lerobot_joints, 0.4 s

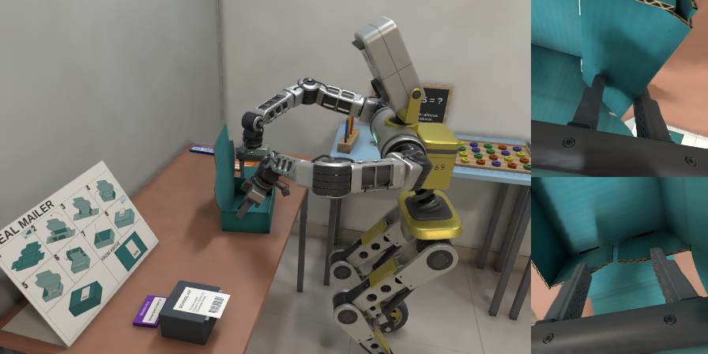R joints 104 17 -110 75 -73 78 -31, 518 -70 843, 1 2 -100, 100 -9 1, 63. L joints 106 41 -115 108 66 -59 77, 531 155 837, 53 -4 -85, 1 100 -5, 31. Torso joints 283. Base. Camera 361 1294 1565, 7 -88 -47, -100 -8 0
{"right_j1.pos": 103.9, "right_j2.pos": 17.0, "right_j3.pos": -109.8, "right_j4.pos": 74.6, "right_j5.pos": -72.5, "right_j6.pos": 77.7, "right_j7.pos": -31.4, "right_grip.pos": 58, "left_j1.pos": 106.2, "left_j2.pos": 40.6, "left_j3.pos": -114.9, "left_j4.pos": 107.9, "left_j5.pos": 65.8, "left_j6.pos": -59.2, "left_j7.pos": 77.2, "left_grip.pos": 28, "t1.pos": 282.6, "forward.pos": 0.0, "left.pos": 0.0, "turn_left.pos": 0.0}

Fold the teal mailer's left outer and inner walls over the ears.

{"right_j1.pos": 105.7, "right_j2.pos": 16.9, "right_j3.pos": -108.7, "right_j4.pos": 73.6, "right_j5.pos": -71.0, "right_j6.pos": 80.7, "right_j7.pos": -31.7, "right_grip.pos": 57, "left_j1.pos": 105.9, "left_j2.pos": 39.5, "left_j3.pos": -115.3, "left_j4.pos": 107.1, "left_j5.pos": 65.8, "left_j6.pos": -60.1, "left_j7.pos": 77.5, "left_grip.pos": 24, "t1.pos": 281.7, "forward.pos": -0.1, "left.pos": -0.2, "turn_left.pos": 0.0}
